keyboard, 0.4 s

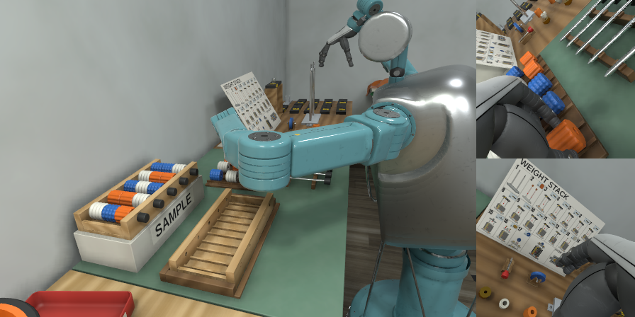R 372 131 1247, 0 100 0, -80 0 60, 96, tips 15 -12 123, 21 106 124, 4 106 125. L 7 407 869, 0 100 1, -34 1 -94, 18, tips 15 -24 124, 16 -69 125, 6 -43 73. Base. Camera 447, -3 37 93, 100 7 0

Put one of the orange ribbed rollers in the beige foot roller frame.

L> r26 s4 x16 thumb 1 -6 -2 index 1 4 -2 middle 0 0 -3
